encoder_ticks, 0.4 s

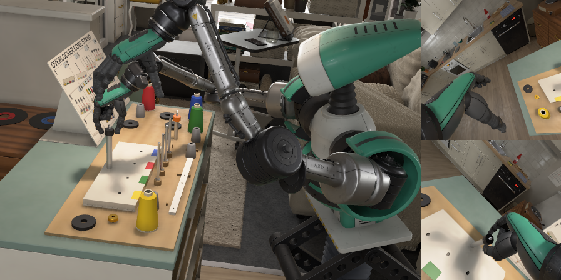R joints 87 44 -53 91 56 -88 37, 635 -222 1012, 0 1 -100, 100 -2 0, 16, tips 14 25 125, 16 67 126, 7 45 69, -10 41 62, -22 40 56. L joints 117 18 -47 68 55 -113 35, 584 121 1251, 0 0 -100, -100 0 0, 96, tips 15 12 123, 21 -106 124, 4 -106 125, -13 -107 122, -28 -104 102. Torso joints 186. Base. Camera 602 1126 1627, -17 -89 -43, -99 15 8
3042,2551,1450,3088,2681,1044,2471,16,14,25,125,16,67,126,7,45,69,-10,41,62,-22,40,56,3381,2255,1519,2825,2675,762,2445,96,15,12,123,21,-106,124,4,-106,125,-13,-107,122,-28,-104,102,186,0,0,2048

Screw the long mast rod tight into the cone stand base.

3042,2551,1449,3087,2680,1044,2471,5,0,34,124,30,58,125,7,45,69,-10,41,62,-21,40,56,3381,2255,1519,2825,2675,762,2445,96,15,12,123,21,-106,124,4,-106,125,-13,-107,122,-28,-104,102,186,0,0,2048
